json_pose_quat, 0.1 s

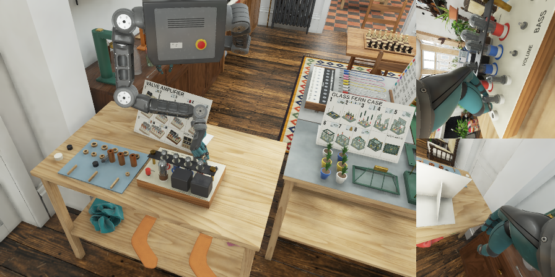R 378 76 1054, 0 -1 -100, -17 99 -1, 34, tips 15 22 125, 24 72 126, 7 71 126, -10 40 66. L -284 -58 921, -45 -45 -78, 70 -71 1, 6, tips 15 -31 124, 16 -59 125, 7 -45 62, -10 -43 56. Base. Camera -1348 141 1936, 76 -15 -63, -17 -98 3
{"right": {"position": [0.378, 0.076, 1.054], "rotation": [0.000, 0.086, -0.996, 0.004], "gripper": 0.034, "thumb": [0.015, 0.022, 0.125], "index": [0.024, 0.072, 0.126], "middle": [0.007, 0.071, 0.126], "ring": [-0.010, 0.040, 0.066]}, "left": {"position": [-0.284, -0.058, 0.921], "rotation": [0.129, 0.872, 0.357, -0.309], "gripper": 0.006, "thumb": [0.015, -0.031, 0.124], "index": [0.016, -0.059, 0.125], "middle": [0.007, -0.045, 0.062], "ring": [-0.010, -0.043, 0.056]}, "base": [0.000, 0.000, 0.000]}

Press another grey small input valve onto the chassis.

{"right": {"thumb": [0.014, 0.022, 0.125]}, "left": {"gripper": 0.000, "thumb": [0.017, -0.044, 0.120], "index": [0.018, -0.047, 0.121]}}
